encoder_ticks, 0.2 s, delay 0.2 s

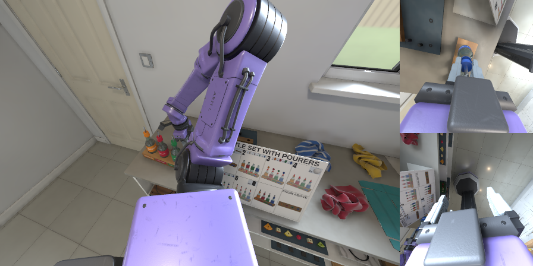R joints 143 19 59 83 104 110 -166, 483 -73 433, 0 0 -100, 0 -100 0, 94. L joints 158 15 -105 141 63 -58 -149, 41 489 203, 20 -7 -98, -34 -94 0, 25. Torso joints 826. Base. Head 85 46. Camera 57 81 703, 6 69 -72, 100 -9 0
3671,2264,2722,2990,3227,3301,164,94,3850,2220,856,3654,2766,1388,348,25,826,0,0,2048,3015,2569

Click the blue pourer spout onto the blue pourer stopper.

3671,2264,2722,2990,3227,3301,164,94,3864,2250,869,3654,2776,1427,318,0,826,0,0,2048,3013,2568
